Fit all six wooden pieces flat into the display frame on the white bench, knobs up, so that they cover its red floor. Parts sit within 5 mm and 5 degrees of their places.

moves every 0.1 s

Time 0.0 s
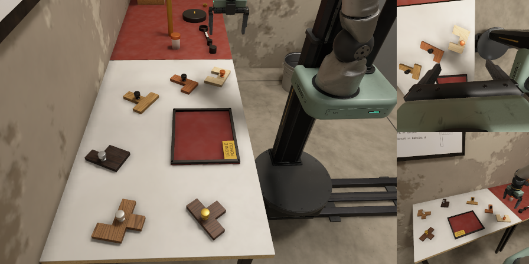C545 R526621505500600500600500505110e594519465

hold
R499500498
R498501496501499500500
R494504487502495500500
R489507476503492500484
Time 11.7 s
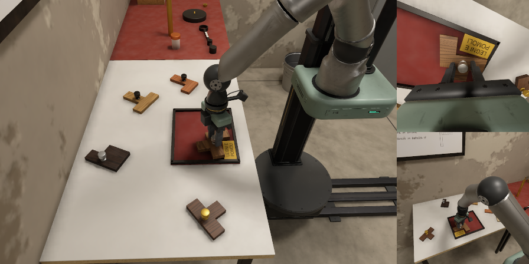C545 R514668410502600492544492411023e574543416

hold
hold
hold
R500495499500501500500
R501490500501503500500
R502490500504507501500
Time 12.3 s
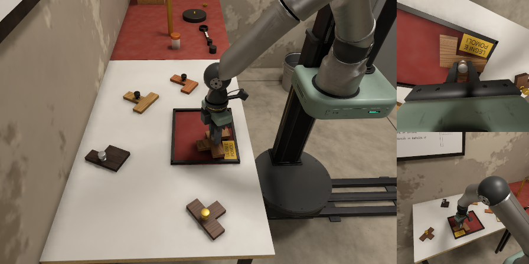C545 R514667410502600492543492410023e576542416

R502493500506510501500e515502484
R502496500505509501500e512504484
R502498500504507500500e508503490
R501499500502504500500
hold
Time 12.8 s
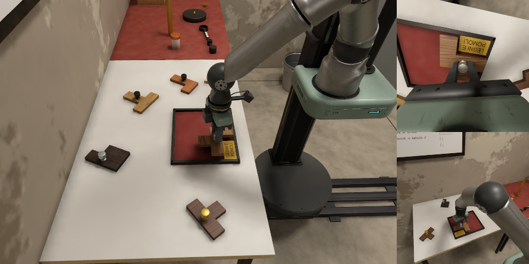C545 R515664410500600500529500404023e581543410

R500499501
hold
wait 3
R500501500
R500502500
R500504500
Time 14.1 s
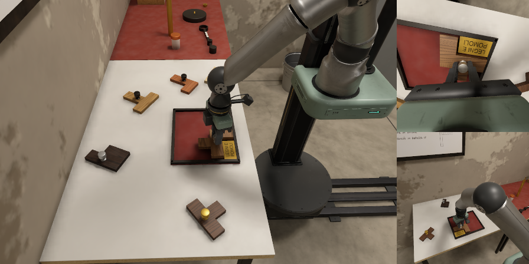C545 R515667410500600500529500404023e579545410

R503504498
R502504498
R501504499
hold
hold
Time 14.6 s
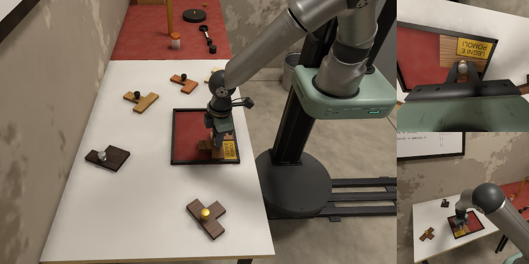C545 R516669410499600500529500404023e579546409

hold
R501501500500500500514
hold
R500500500
R499499500
hold
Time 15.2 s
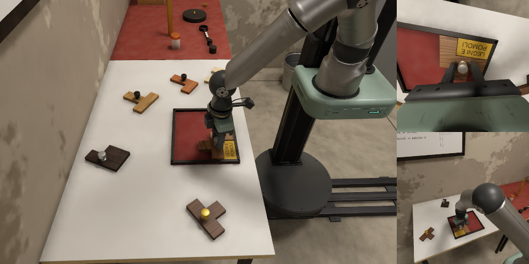C545 R516669410499600500529500404037e579546409

hold
R500494500
R500487500
R500480497
R499477492500500500504
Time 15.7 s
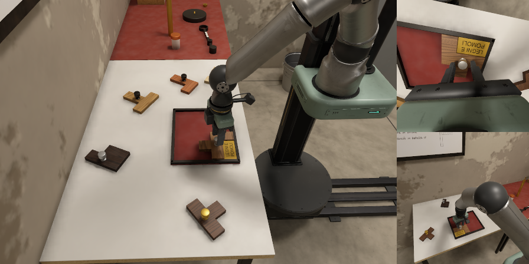C545 R516664409499600500529500404037e582543410

R497480479500502500500
R494486467501503500505
R492493454501504500500
R491498446500505500504e503521475
R490501443499505499500e500525474
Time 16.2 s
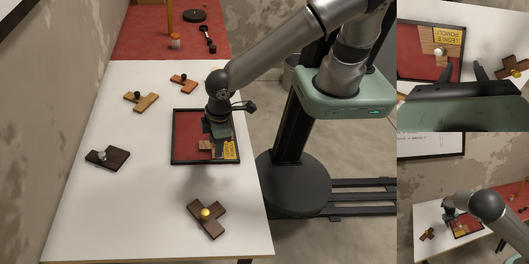C545 R513657392499600501523501403050e586547402

R490501441499505500500
R490500442500505500500
R491501442500505500500
R491501445499505500500
R492501450499504500500
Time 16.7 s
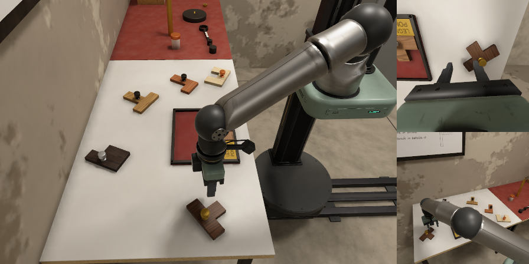C545 R508657359500600501514501401050e583564391

R494503463499503500500
R495505476499502501500
R497505488
R499505495499501500500
hold
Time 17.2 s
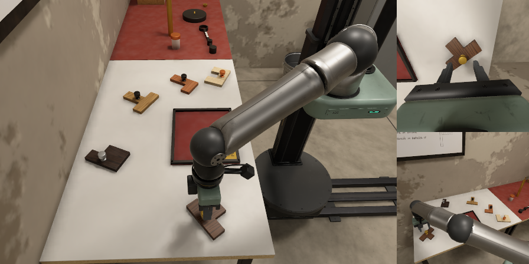C545 R505660344500600500509500400050e580573388

R500501500500500500500
hold
hold
hold
R499506501
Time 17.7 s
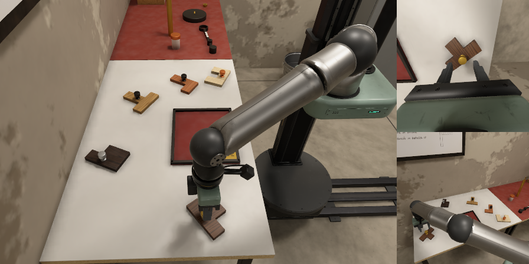C545 R505660344500600500509500400050e580573388

R499513501
R500518500
R501520500
R500517500
R500512500
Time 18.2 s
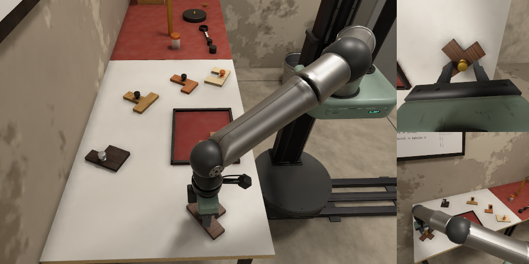C545 R505669344500600500509500400050e578578387

R500505500
hold
R500500500500500500462
hold
hold
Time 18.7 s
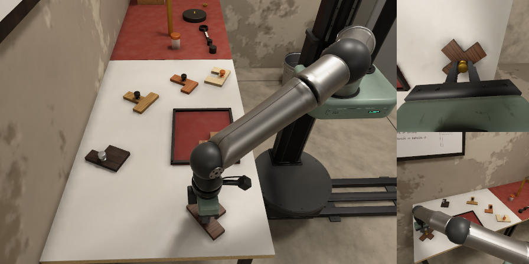C545 R505670344500600500509500400023e578578386

hold
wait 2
R499493500
R499485501
R499476505500498500500e505487503
R499471511500494500500
